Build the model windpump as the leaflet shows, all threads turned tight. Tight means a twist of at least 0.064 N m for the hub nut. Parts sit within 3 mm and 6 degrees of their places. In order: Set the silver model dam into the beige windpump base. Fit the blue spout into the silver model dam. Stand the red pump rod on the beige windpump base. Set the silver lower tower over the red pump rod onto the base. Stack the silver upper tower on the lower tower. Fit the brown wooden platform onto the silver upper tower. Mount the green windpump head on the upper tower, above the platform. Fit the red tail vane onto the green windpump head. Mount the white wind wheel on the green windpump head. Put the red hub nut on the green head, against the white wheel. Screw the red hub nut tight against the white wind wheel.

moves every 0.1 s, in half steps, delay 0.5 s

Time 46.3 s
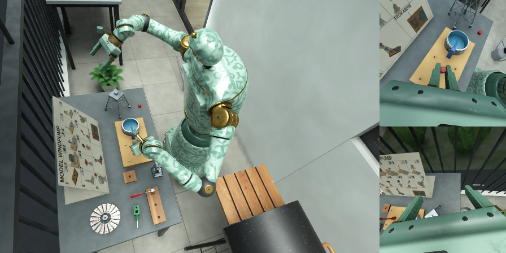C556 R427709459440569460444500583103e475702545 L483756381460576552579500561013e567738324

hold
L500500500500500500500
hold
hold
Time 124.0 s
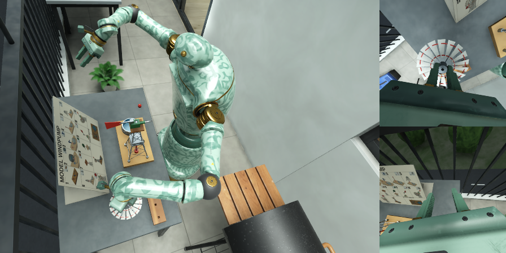C556 R409709455442570459443500582044e459691545 L483738304499600499547501588020e556687309

L456418484
L462436487
L472456490
L487478495
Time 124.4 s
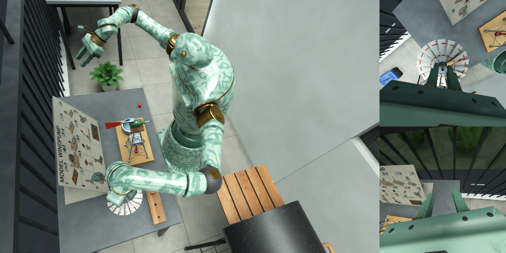C556 R409709455441570459443500582044e459691545 L481714304500600500547500588020e552676312

hold
L500500500
hold
hold
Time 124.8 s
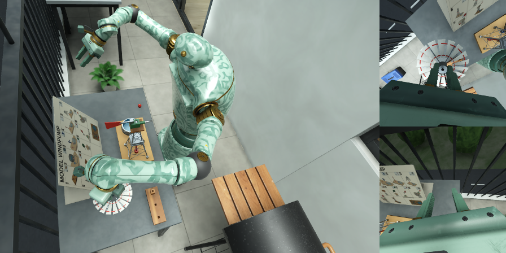C556 R409709455441570460443500582044e459691545 L473697301500600500547500588020e539665319

hold
L503498501
hold
L503500501
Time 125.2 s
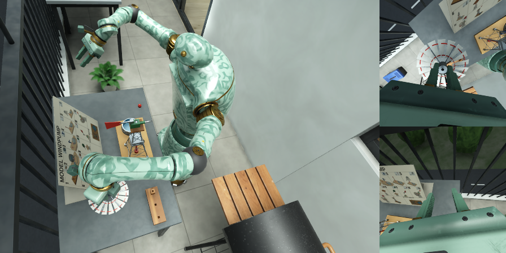C556 R409709455441570459443500582044e459691545 L471694300500600499547501588020e536663321

hold
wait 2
B500498501
B499493504
B497486508
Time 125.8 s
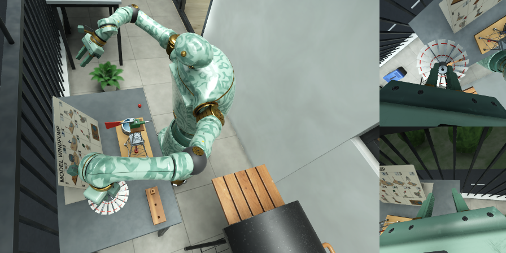C556 R409709455442570459443500582044e459691545 L471694300500600499547501588020e536663321

L502496503 B495479513
B493472517
B492465521
B492459525
B491454528
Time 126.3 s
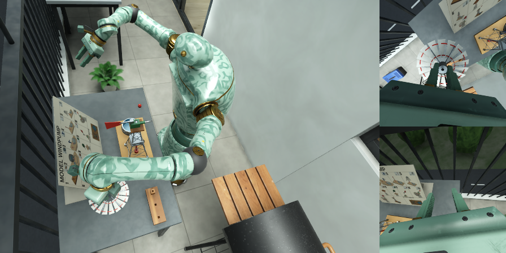C556 R408709455442570459443500582044e459691545 L471695300500600500547500588020e537663322

B490449530
B489446532
B489444534
B489442535
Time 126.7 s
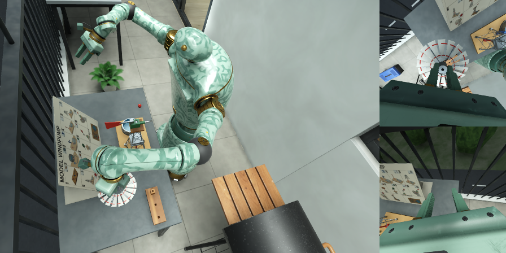C556 R407709459444570457439500579044e453691552 L478695308500600500543500590020e542663333

B489441535
B488441535
B488443535
B489445533
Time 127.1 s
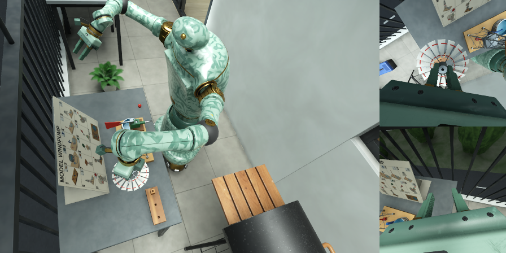C556 R403709466448570452432500573044e441691562 L487694322500600500534501594020e549663352

B490448531
B491452529
B492458525
B492464522
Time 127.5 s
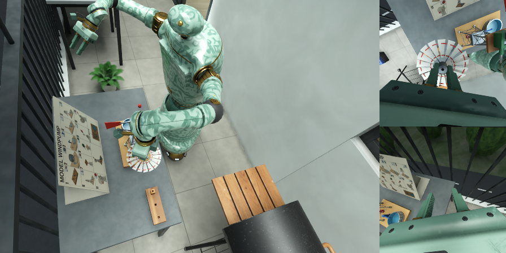C556 R398709474453570446424500566044e425691574 L497694339500600499524501597020e555663376

B493469518
B495476514
B497483510
B498491506
